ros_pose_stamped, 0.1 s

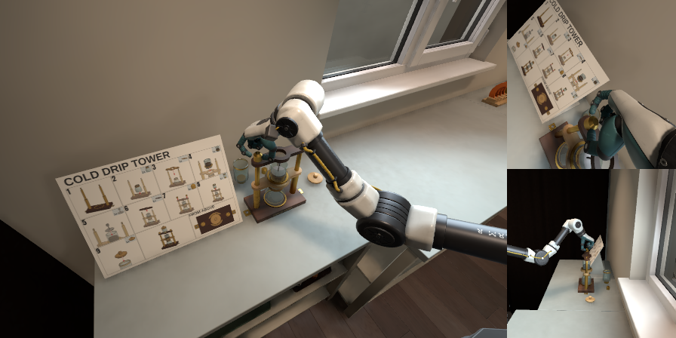R 649 -406 241, -1 -1 -100, 95 -31 -1, 15, tips 12 26 107, 24 67 108, 6 45 66, -10 42 59, -21 41 54. Base. Camera 535 63 662, 19 -70 -69, -96 -27 1
pose: {position: {x: 0.6492, y: -0.4062, z: 0.2412}, orientation: {x: -0.808, y: -0.589, z: 0.007, w: 0.000}}
gripper: {position: 0.0148}
thumb: {thumb_x: 0.0122, thumb_y: 0.0263, thumb_z: 0.1068}
index: {index_x: 0.0240, index_y: 0.0674, index_z: 0.1085}
middle: {middle_x: 0.0063, middle_y: 0.0448, middle_z: 0.0660}
ring: {ring_x: -0.0099, ring_y: 0.0419, ring_z: 0.0595}
little: {little_x: -0.0214, little_y: 0.0409, little_z: 0.0539}
base: {forward: 0.0000, left: 0.0000, turn_left: 0.000}

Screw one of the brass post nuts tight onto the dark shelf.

pose: {position: {x: 0.6490, y: -0.4063, z: 0.2415}, orientation: {x: -0.808, y: -0.589, z: 0.007, w: 0.000}}
gripper: {position: 0.0089}
thumb: {thumb_x: 0.0032, thumb_y: 0.0303, thumb_z: 0.1068}
index: {index_x: 0.0310, index_y: 0.0624, index_z: 0.1085}
middle: {middle_x: 0.0063, middle_y: 0.0448, middle_z: 0.0676}
ring: {ring_x: -0.0100, ring_y: 0.0418, ring_z: 0.0608}
little: {little_x: -0.0208, little_y: 0.0411, little_z: 0.0554}
